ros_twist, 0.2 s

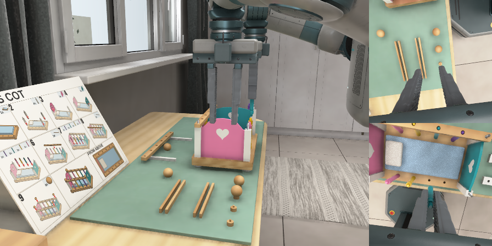R 402 -84 200, 0 -1 -100, 1 -100 1, 12. L 441 277 206, 0 0 -100, -100 0 0, 35. Base. Camera 343 985 374, 25 -94 -24, -97 -25 0

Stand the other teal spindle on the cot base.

right_twist: {linear: {x: 0.000, y: -0.001, z: -0.181}, angular: {x: 0.00, y: 0.00, z: 0.00}}
right_gripper: {position: 0.000}
left_twist: {linear: {x: 0.000, y: -0.002, z: 0.000}, angular: {x: 0.00, y: 0.00, z: 0.00}}
left_gripper: {position: 0.035}
cmd_vel: {linear: {x: 0.000, y: 0.000}, angular: {z: 0.00}}
